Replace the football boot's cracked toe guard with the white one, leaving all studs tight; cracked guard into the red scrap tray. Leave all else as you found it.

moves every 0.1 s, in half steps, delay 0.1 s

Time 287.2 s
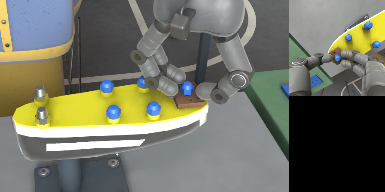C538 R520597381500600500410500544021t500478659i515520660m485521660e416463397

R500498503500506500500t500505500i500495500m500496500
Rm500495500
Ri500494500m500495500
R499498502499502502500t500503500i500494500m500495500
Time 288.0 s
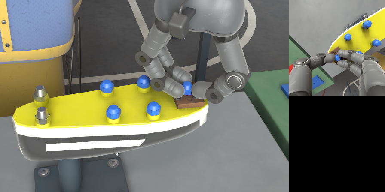C538 R521597381500600500411500546005t500484659i515511661m485512660e417463397

R499500502500498500500t500500499i500498499m500498500
R502500501500496500500t500503499i500498498m500499499
R502498501500496500500t500505498i500496498m500498498
R502498501500496500500
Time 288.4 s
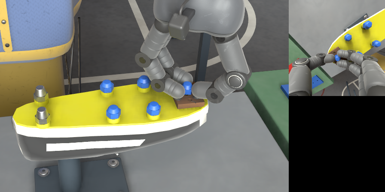C538 R520597381500600500411500545004t500484658i515510661m485511660e417463397

Rt500500499i500499500m500499500
Rt500498500i500501500m500500501
Rt500496500i500503500m500502500
Rt500495500i500504500m500503500
Rt500495500i500505500m500505500
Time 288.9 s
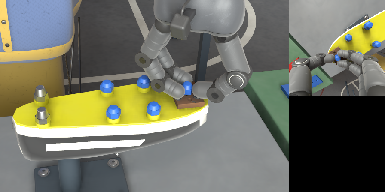C538 R521597381500600500410500544008t500482658i515512661m485512661e417463397

Rt500496500i500510499m500510499
Rt500499500m500510499
Ri500505499m500505499
Ri500501500m500501500
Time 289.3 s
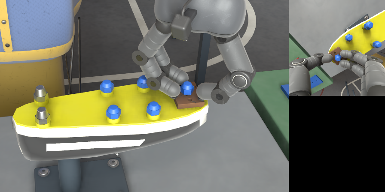C538 R521597381500600500410500544020t500477658i515520660m485520660e417463397

hold
Rm500499500
R499498502500502500500
R498498503500504500500t500504500i500496500m500496500
R498498503498504499500t500505500i500495500
Ri500495500m500496500
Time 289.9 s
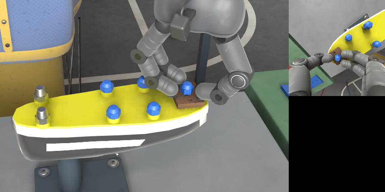C538 R520597381500600500411500545017t500480658i515519660m485520660e416463397

R500498503500502500500t500503500i500495500m500496500
Rt500503500i500495500m500496500
Rt500498500i500495500m500496500
R499498502t500497500i500495500m500496500
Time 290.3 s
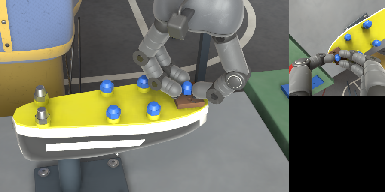C538 R521597381500600500411500546008t500484659i515513660m485515660e416463396

Ri500498500m500496500
R499498502500498500500i500501500m500496500
R502498501500496500500m500495500
R502498501499496502500m500495500
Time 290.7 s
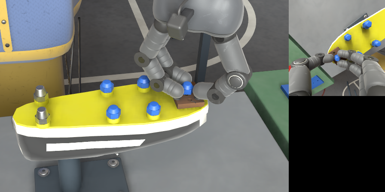C538 R520597381500600500411500546009t500480659i515511660m485512660e416463396

R500498503499496502500t500502500i500499500m500500499
Rt500501500i500501500m500503499
R500498500t500499500i500505500m500508500
Rt500497500i500508500m500509500
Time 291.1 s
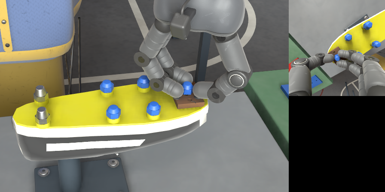C538 R520597381500600500410500543008t500482659i515512660m485511660e417463397

Rt500497500i500507500m500508500
hold
Rm500502500
hold
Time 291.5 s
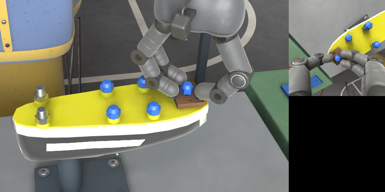C538 R520597381500600500410500543019t500479658i515520660m485520660e417463397

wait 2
R500498503500502500500
R500498503500506500500t500505500i500495500m500496500
Rt500506500m500495500
Ri500495500m500495500
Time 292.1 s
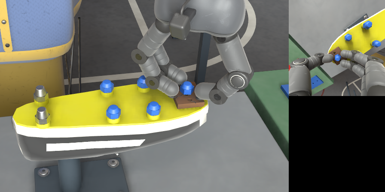C538 R520597381500600500411500546016t500480659i515518660m485519660e417463397

Rt500504500i500495500m500495500
Rt500498500i500495500m500495500
Ri500495500m500495500
Ri500494500m500495500
